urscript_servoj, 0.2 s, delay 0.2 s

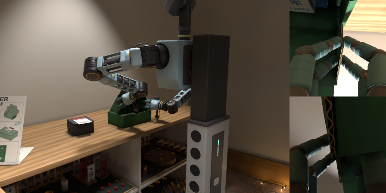R joints 44 44 -107 111 -61 -78 30, 461 -108 876, 98 18 -1, -18 98 5, 0, tips 18 -12 129, 19 2 128, -19 5 130, -19 -9 131. L joints 79 35 -122 131 1 -91 29, 445 103 899, 86 1 -52, -5 100 -5, 0, tips 19 13 129, 19 0 128, -19 -5 130, -19 9 131. Torso joints 710. Base. Camera -744 1054 1230, 70 -69 -18, -70 -72 0
servoj([0.7632, 0.7687, -1.8744, 1.9460, -1.0580, -1.3638, 0.5242]) # right
rq_move(255) # right
set_thumb([0.018, -0.012, 0.129]) # right
set_index([0.019, 0.002, 0.128]) # right
set_middle([-0.019, 0.005, 0.130]) # right
set_ring([-0.019, -0.009, 0.131]) # right
servoj([1.3791, 0.6193, -2.1250, 2.2814, 0.0096, -1.5938, 0.5105]) # left
rq_move(255) # left
set_thumb([0.019, 0.013, 0.129]) # left
set_index([0.019, 0.000, 0.128]) # left
set_middle([-0.019, -0.005, 0.130]) # left
set_ring([-0.019, 0.009, 0.131]) # left
set_torso([0.710])
set_base([0.000, 0.000, 0.0000])

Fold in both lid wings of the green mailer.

servoj([0.7622, 0.7652, -1.8784, 1.9375, -1.0627, -1.3664, 0.5205]) # right
set_thumb([0.018, -0.005, 0.126]) # right
set_index([0.019, -0.015, 0.118]) # right
set_middle([-0.019, -0.014, 0.118]) # right
set_ring([-0.019, 0.015, 0.118]) # right
servoj([1.3827, 0.6176, -2.1277, 2.2922, 0.0119, -1.6067, 0.5057]) # left
set_thumb([0.019, 0.012, 0.129]) # left
set_index([0.019, 0.002, 0.126]) # left
set_middle([-0.019, -0.002, 0.128]) # left
set_ring([-0.019, 0.005, 0.129]) # left
set_base([0.000, 0.000, 0.0003])
